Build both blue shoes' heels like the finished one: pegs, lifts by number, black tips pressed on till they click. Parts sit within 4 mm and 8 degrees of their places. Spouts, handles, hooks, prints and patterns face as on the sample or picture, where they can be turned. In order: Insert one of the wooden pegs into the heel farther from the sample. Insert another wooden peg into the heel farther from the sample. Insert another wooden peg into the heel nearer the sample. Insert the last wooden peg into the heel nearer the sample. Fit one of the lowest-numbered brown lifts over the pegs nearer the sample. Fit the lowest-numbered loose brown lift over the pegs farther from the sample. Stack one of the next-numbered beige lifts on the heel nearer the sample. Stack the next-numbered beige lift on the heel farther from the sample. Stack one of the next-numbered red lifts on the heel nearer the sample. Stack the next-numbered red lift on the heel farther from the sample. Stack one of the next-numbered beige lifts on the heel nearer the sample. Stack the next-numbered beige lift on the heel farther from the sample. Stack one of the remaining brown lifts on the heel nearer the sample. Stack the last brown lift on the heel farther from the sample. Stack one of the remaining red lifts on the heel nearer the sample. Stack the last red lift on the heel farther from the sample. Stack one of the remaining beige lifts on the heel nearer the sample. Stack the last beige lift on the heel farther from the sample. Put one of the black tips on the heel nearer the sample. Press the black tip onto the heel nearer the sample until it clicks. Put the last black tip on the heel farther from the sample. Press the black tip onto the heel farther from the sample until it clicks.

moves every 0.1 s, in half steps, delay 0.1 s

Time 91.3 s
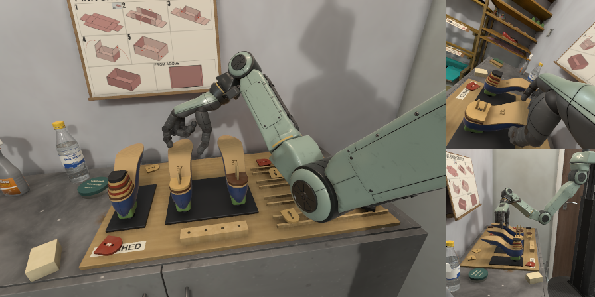C525 R472560391475596487404477518044t518513646i519600646m508552589r486549580e545557331

R486510597486532507500
R475524592485532495500
R468540584485532489500
R464558569487532485500
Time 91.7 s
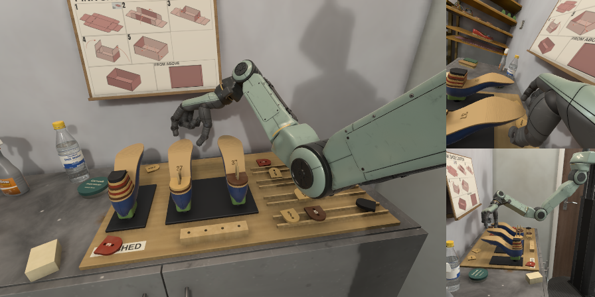C525 R470562410466593484412474540044t518513646i519600646m508552589r486549580e545550339

R463574556490534482500
R463582542493534481500
R462584531495530482500
R462574520499522484500
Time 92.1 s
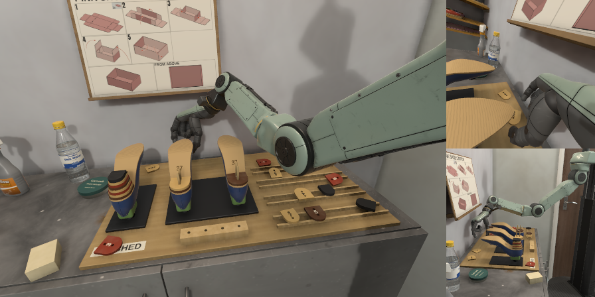C525 R461578426474595481424492564044t518513646i519600646m508552589r486549580e538542344

R466562513501516487500
R472546505502512492500
R482530501
R490514498501502498500
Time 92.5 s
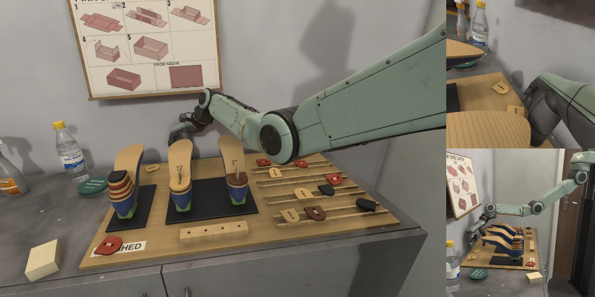C525 R455591429480596482432499573044t518513646i519600646m508552589r486549580e531536345

R496506498501502498500
hold
hold
hold
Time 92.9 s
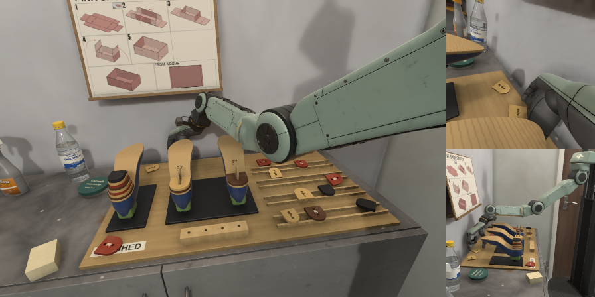C525 R453593429481597483434500575044t518513646i519600646m508552589r486549580e530536345

R500520500t502502497i501496494
R502538501t502504493i501495492
R502534501t501504493i501495492
R501524498t500505491i501496492
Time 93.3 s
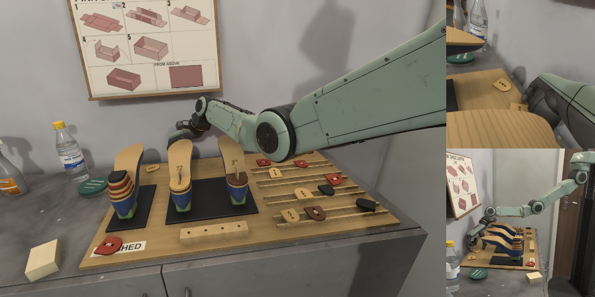C525 R453597429481597483433500575041t520514643i520596641m508552589r486549580e529535345

R498520499t500506491i502496492
R497518501t500506491i501496494
Rt500505495i501496497
Rt500504497i501495499
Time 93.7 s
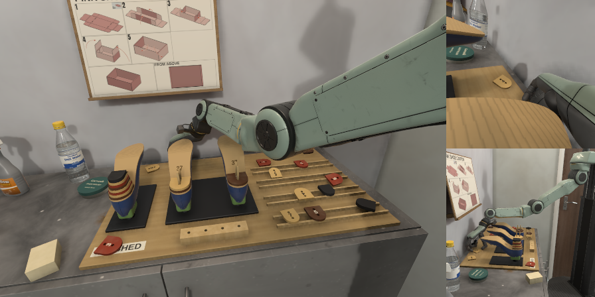C525 R453600429481597482433501575031t522521631i522590631m508552589r486549580e529534345

Rt499500502i500499500
Rt499502502i500496499m500500498r500500498
R503498499t499503502m500500496r500500496
R514484498499506502500t500503500
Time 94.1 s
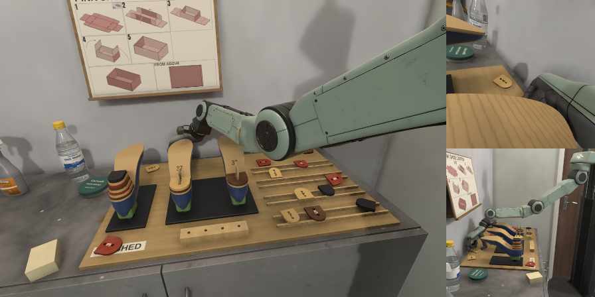C525 R453600429481597483433500575029t522522631i522589631m508552589r486549579e529535345

R528466495497510501500t501504497i501496498m500500496r500500497
R537456491497514501500t501505496i501496498m500500497r500501497
R542454484498516499500i501495498m500500497r500501497
R544456481496518498500t500506498m500500497r500501497
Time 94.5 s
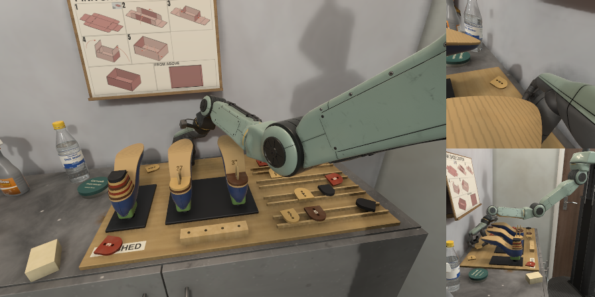C525 R457595429480596483438500578028t522523630i522588630m508552584r486549575e533543341

R547452480497520497500t500507498i501492498m500501497r500501497
R549446474498524495500t500508498i501491498m500501497
R551440466498526495500r500501498
R551436457498528495500t500509497i501490497m500500498r500500498
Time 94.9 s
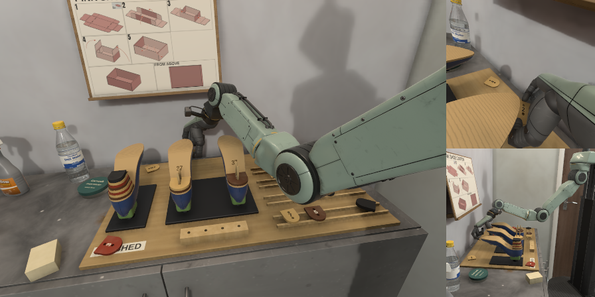C525 R468585424478597485450502587028t522524630i522588630m508553580r486550571e538552334

R546438448498528495500
R538442441498528495500t501510497m500500497r500501498
R534448432498526495500
R533454423498524495500
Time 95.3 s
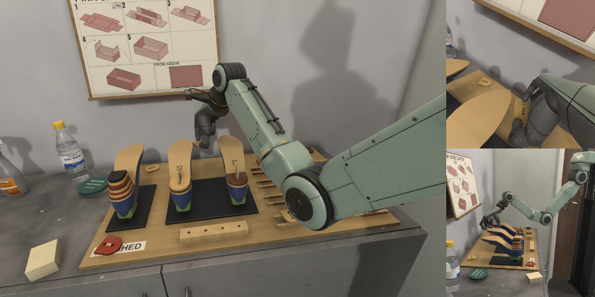C525 R479570413478597491473503596028t522524630i522588631m508553578r486551569e540559326

R533464418499524497500
R534474417498522499500
R537482414498518499500
R543490416500518500500
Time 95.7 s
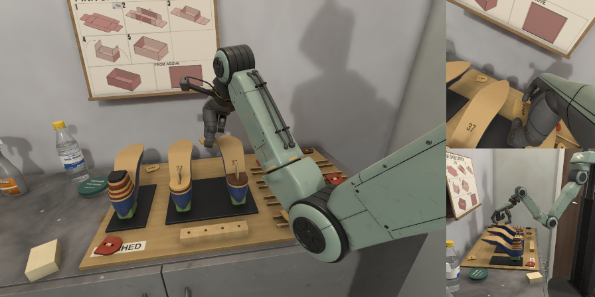C525 R486562398478597495490503599028t523524630i522588631m508553576r486552568e541565316

R548496421500518500500
R553502423500516500500
R552508434501512503500
R548512449501510503500
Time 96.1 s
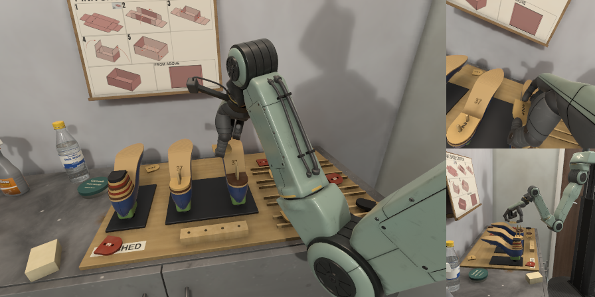C525 R496560380476597500504501600028t523524630i522588631m508553576r486552568e546572304

R536514464500508500500
R522518481
R508516493
hold
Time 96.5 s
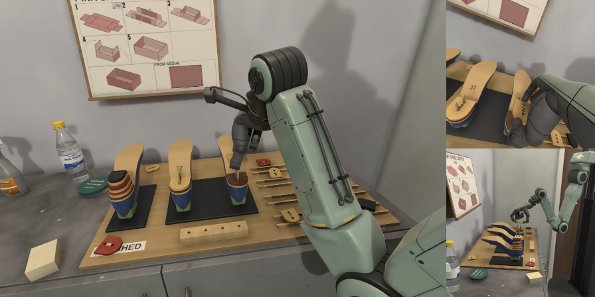C525 R506563370475597503511500599028t523524630i522588631m508553576r486552568e553577295

R500500500
hold
hold
R500502500
Re509494489
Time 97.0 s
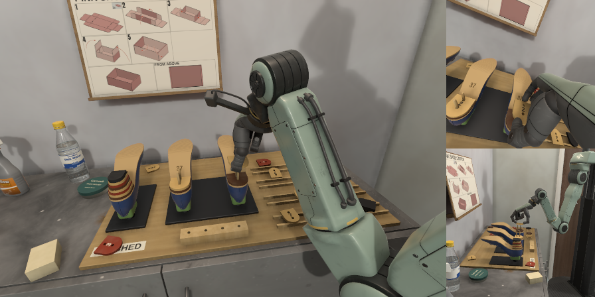C525 R506564369475597503511500599028t523524630i522588631m508553576r486552568e554577294

Re513486482
Re515482478
Re518478475
R500502500502500501500e521474472
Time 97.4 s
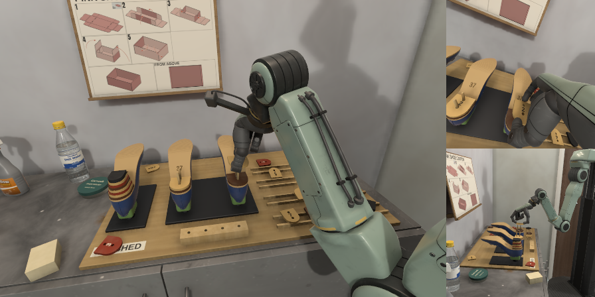C525 R506564369475597503511500599028t523524630i522588631m508553576r486552568e556574291

Re521472472
Re517472477
R500498500e515474481
Re511478485
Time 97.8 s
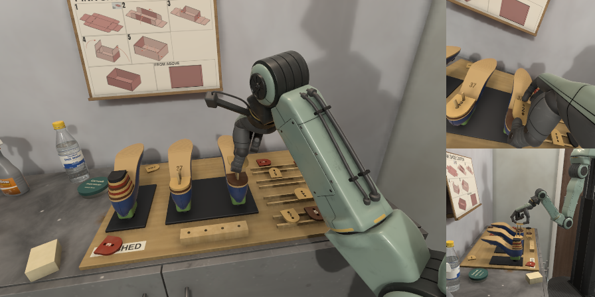C525 R506564369475597503511500599028t523524630i522588631m508553576r486552568e560568286

Rt499510497i502489496m500501500r500500499
hold
hold
hold
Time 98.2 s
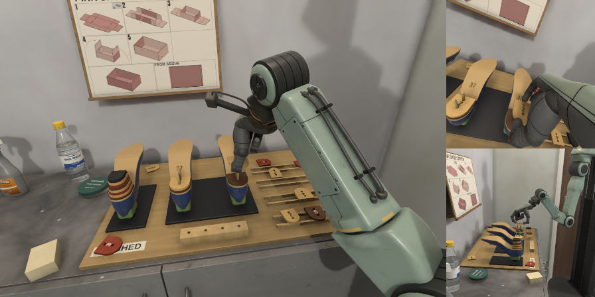C525 R506564369475597503511500599028t522524630i522588631m508554576r486552567e561565284

hold
R497500501498496490500
R493504501498494481500
R493506501499494484500
